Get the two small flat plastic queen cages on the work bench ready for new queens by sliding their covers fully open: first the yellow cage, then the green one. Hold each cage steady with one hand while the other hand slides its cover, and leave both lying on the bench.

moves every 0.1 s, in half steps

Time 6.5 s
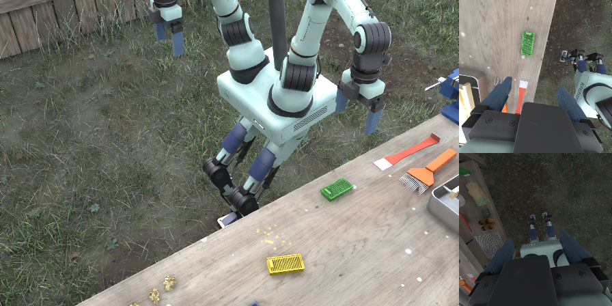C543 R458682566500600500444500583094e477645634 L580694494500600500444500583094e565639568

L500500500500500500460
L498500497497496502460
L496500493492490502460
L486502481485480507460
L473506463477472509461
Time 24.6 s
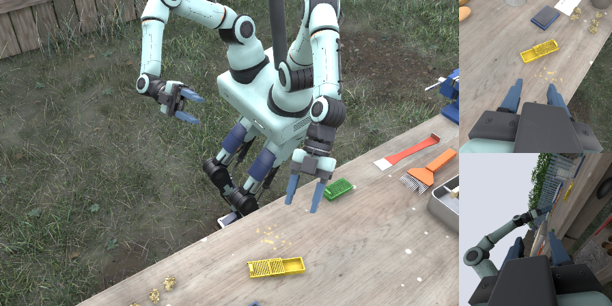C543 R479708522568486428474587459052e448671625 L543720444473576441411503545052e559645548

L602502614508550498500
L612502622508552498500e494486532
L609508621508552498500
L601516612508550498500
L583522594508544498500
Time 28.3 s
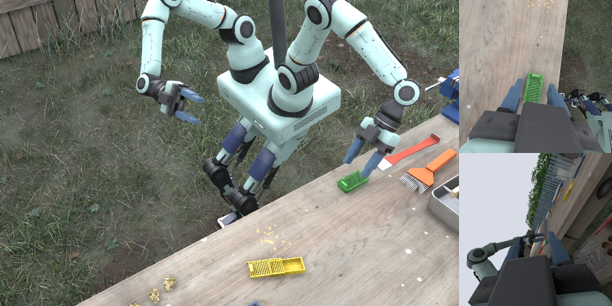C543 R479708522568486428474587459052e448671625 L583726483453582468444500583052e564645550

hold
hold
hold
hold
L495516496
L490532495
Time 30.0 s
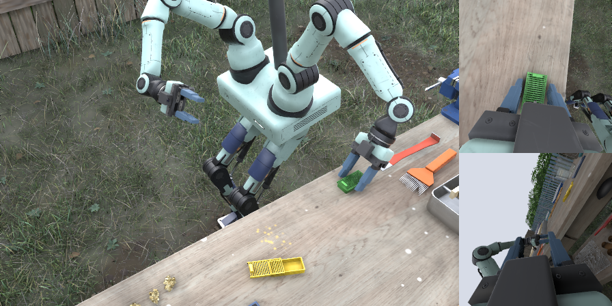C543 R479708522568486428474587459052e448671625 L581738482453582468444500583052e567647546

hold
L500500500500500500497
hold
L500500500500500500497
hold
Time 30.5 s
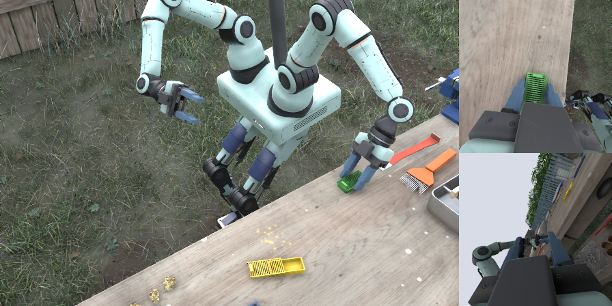C543 R479708522568486428474587459052e448671625 L581738482453582468444500583043e567647546

L500500500500500500497
hold
L500500500500500500497
hold
L500500500500500500497
hold
L500488500
R500498500501500497500 L500468500
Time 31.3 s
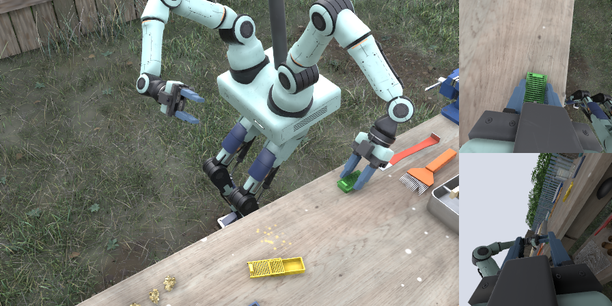C543 R479708522568486428474587459052e448671625 L581737482453582468444500583040e567647546

R497498502500502493500 L491440501501502502500
R490496503500504488500 L477412505502502503500
R485494507499504487500 L447398509512504512500
R479492508500506484500 L411398519526506524500
R476490510500506484500 L376410527540508534500
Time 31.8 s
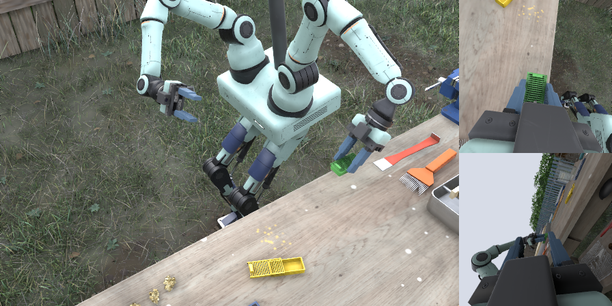C543 R477707523565481426480589459052e447672625 L573720483446580475446490583040e562644552

R476490510500506484500 L353422531547510539500
R477488509498504485500 L338434533548512541500
R479490508499504487500 L329440534547512539500
R481490507499504487500 L327446535545512538500
R483490506500504488500 L324450534543510537500
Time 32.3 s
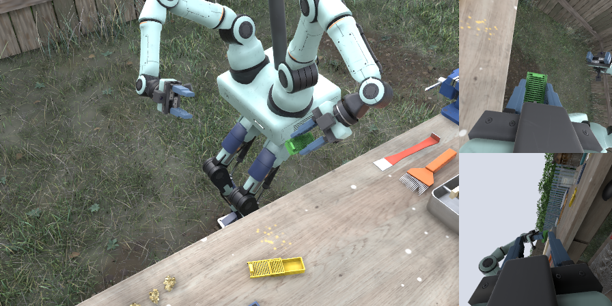C543 R473705525560475424487591459052e446673627 L541708489426567502459453578040e560643554

R484490505500504488500 L325452536541510536500
R485490502499504491500 L324454534540510534500
R487490501499504491500 L327456535537510534500
R487490498499502491500 L326458533536508532500
R491488496499502491500 L329458534536508532500
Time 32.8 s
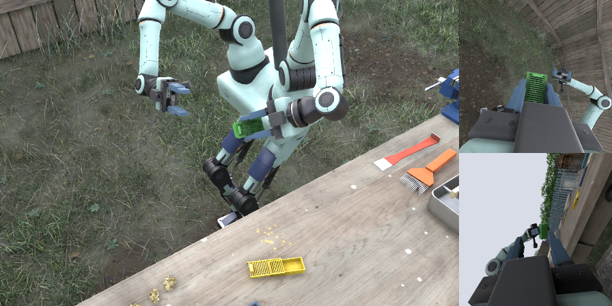C543 R470703525557471423492591459052e445673628 L511700495415548521476429566040e559643552

R493488492499502491500 L327458535536508532500
R497486490499504491500 L336462534535508530500
R501486486499504491500 L348464532534506529500
R506484482500502493500 L371472530530506526500
R508486479500502493500 L398478525525504522500
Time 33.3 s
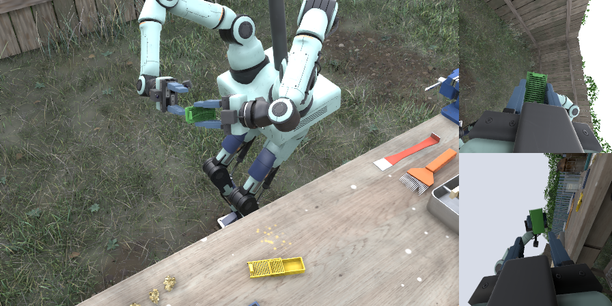C543 R469700523554467422496591459052e445673628 L480693501409524534494413548040e557647545

R509488480 L427486519519504516500
R509490480 L456492513
R508492486 L476498507506500506500
L489500505
hold
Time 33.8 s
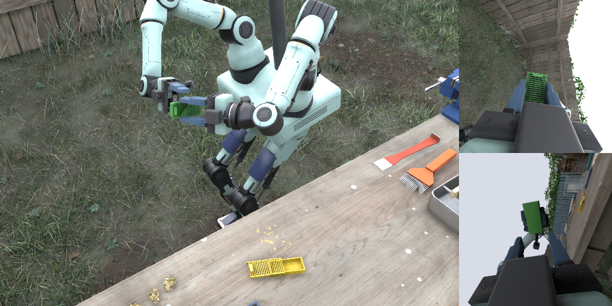C543 R471698520553467422498591459052e446673626 L470691504408514537502409540040e556649541

L498500501
hold
hold
R511494484
R521486469
R530480453
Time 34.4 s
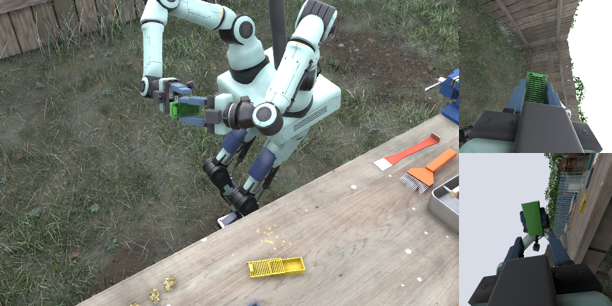C543 R473697517553467422498591459052e446674625 L470691504408514537502409541040e556649541

R531478451
R528480457
R521484466
R514490477
R510494485
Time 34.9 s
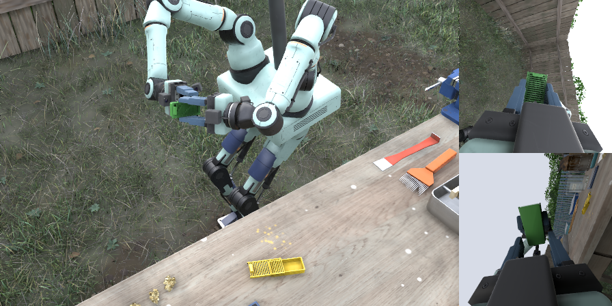C543 R478694510553467422498591460052e448674620 L470691504408514537502409541040e556649541

hold
hold
hold
hold
R500500500500500500497
hold
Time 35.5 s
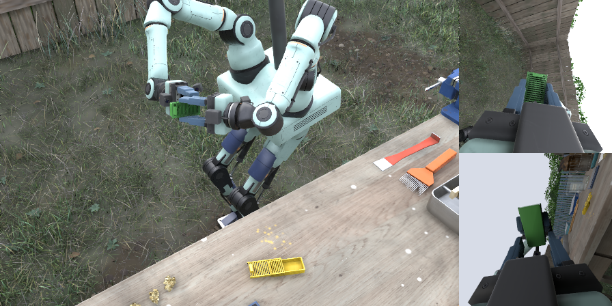C543 R478694509553467422498591459049e449674620 L470691504408514537502409541040e556649541

hold
R500500500500500500497
hold
R500500500500500500497
hold
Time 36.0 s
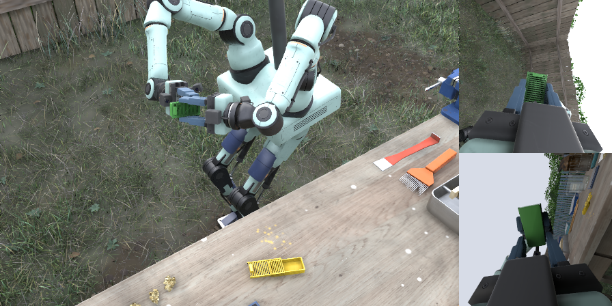C543 R478694509553467422498591460043e449674620 L470691504408514537502409541040e556649541

R500500500500500500497
hold
R500500500500500500497
hold
R500500500500500500497
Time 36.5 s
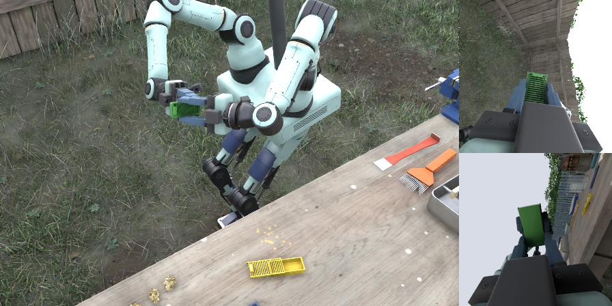C543 R478694509553467422498591460037e449674619 L470691504408514537502409540040e556649541

hold
R500500500500500500497
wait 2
L493500497
L487498494
L476494487
L468492482
L461490479
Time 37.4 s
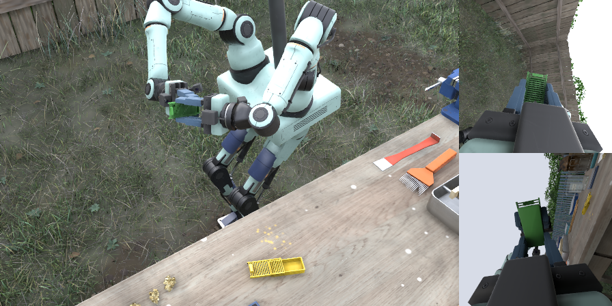C543 R478694509552467422498592460036e449674619 L467691503408514537502409540040e556650539

L460490477
L461490479
L465490481
L475492485
L482494490
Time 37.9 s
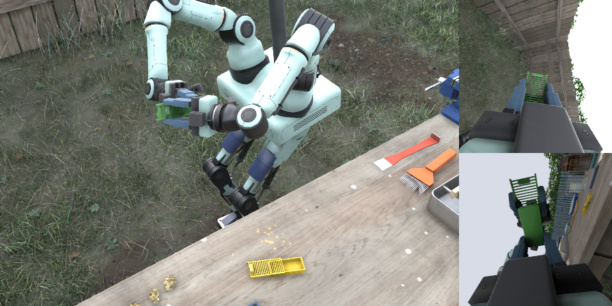C543 R478694509552467422498592460036e449674620 L460689499408514537502409540040e554653535

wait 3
R501500502
hold
hold
R501500502500500500516
hold
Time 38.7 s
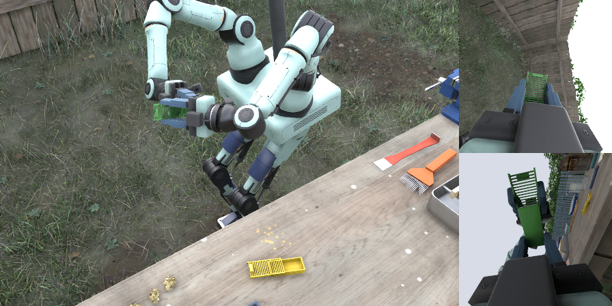C543 R478694509552467422498592460037e449674620 L459688498408514537502409540040e553654534

hold
R500500500
R496502505 L505502497499500498500
R489508516 L518504491495500496500
R480512529 L542508481489498490500
R473518540 L570516473481496484500
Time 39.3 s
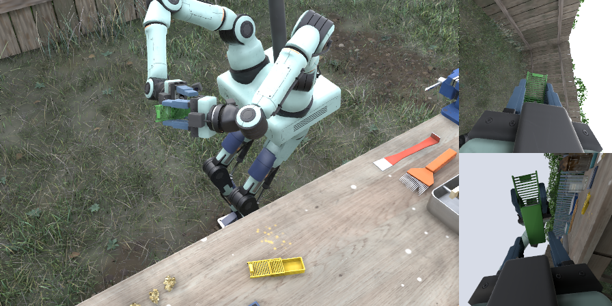C543 R477695511552467422498592460052e448674621 L461689497408517536500409542040e554654534

R470518544 L600526465472494477500
R472518543 L627536458467492473500
R479514534 L645540454465492470500
R486510523 L657544454464492468500
L661546453463492466500
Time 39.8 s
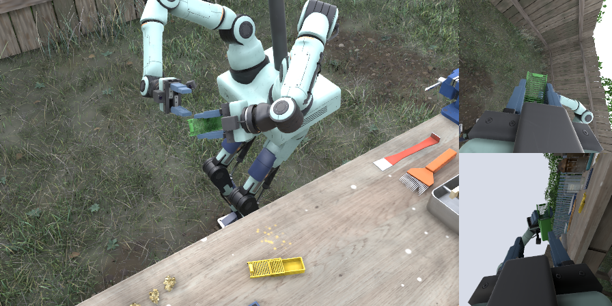C543 R472697518552467422498592460052e446674626 L481694490411536527485420558040e558649542

R496502505 L663548452463492466500
L664550454463492466500
L664552454460490466500
L664554454459490464500
L664554454458490462500
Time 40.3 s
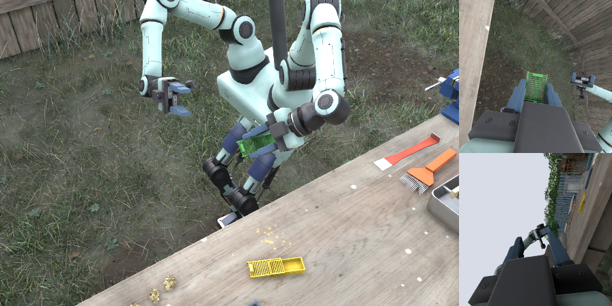C543 R471698519552467422498592460052e446674626 L516705480422562508464445575040e560646547

L663558452457490460500
L661560453453490458500
L655566455452488456500
L645574458450488456500
L624584465458490462500
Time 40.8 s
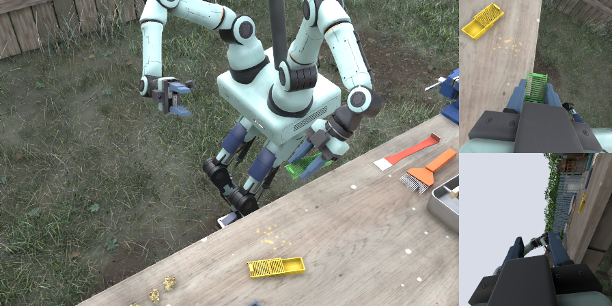C543 R471698519552467422498592460052e446674626 L546717471441579481448482583040e561644550

L594592473469492472500
L562592483
L534584491
L516568495
L506550499499500498500
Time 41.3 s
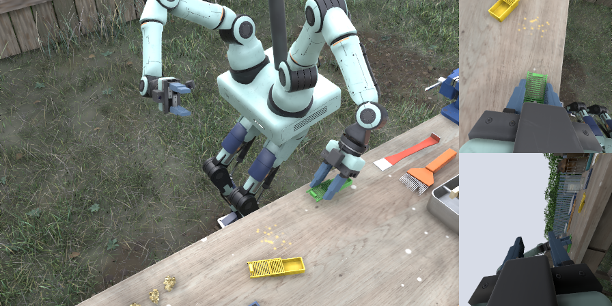C543 R471698519552467422498592460052e446674626 L559733468452582468444499583040e563647546

L502532499
L500520500
hold
hold
hold
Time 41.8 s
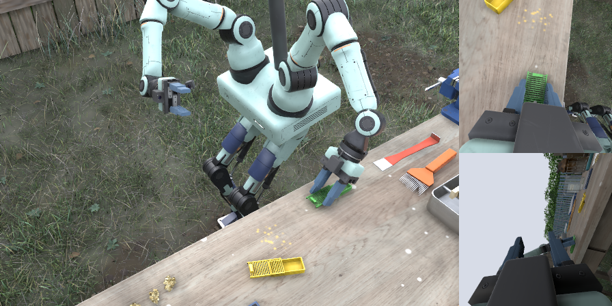C543 R471698519552467422498592460052e446674626 L559738468452582468444500583040e564648544

L500500500500500500531
L500496500
L500482500
L499460503
L502432511
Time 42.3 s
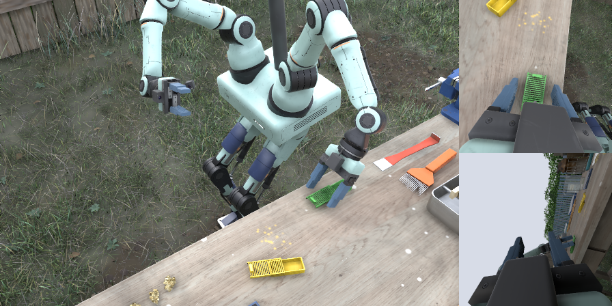C543 R471698519552467422498592460052e446674626 L559734468452582468444500583071e563647545

L503408524
L509394549
L511390573e464462590
L514400588
L512418589
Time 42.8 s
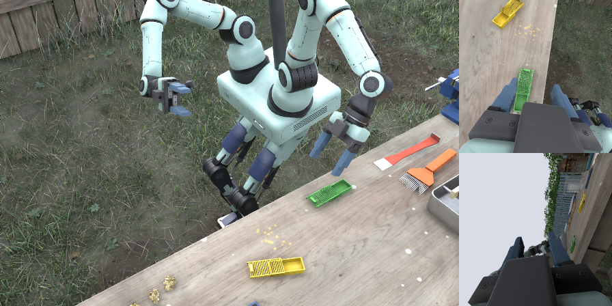C543 R471698519552467422498591460052e446674626 L561715479453582467444500583071e559641559

L510444574
L507468557
L505484535
hold
hold
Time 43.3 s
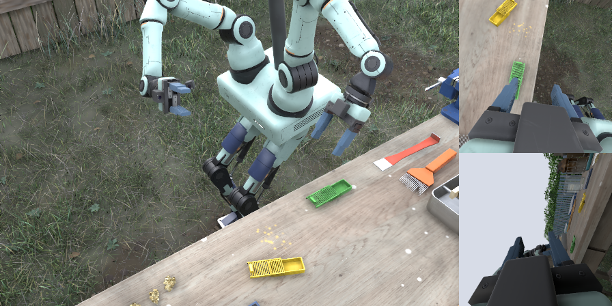C543 R471698519552467422498592460052e446674626 L562709488453582468444500583071e554638569

hold
hold
hold
hold
hold
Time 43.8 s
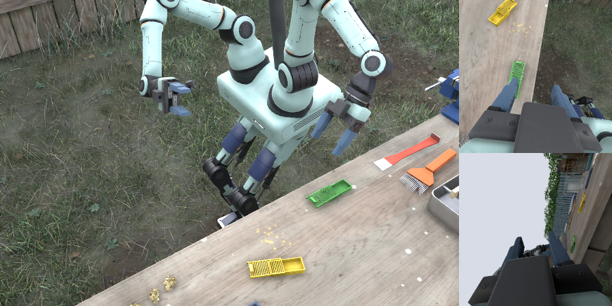C543 R471698519552467422498592460052e446674626 L562709488452582468444500583071e554638569

hold
hold
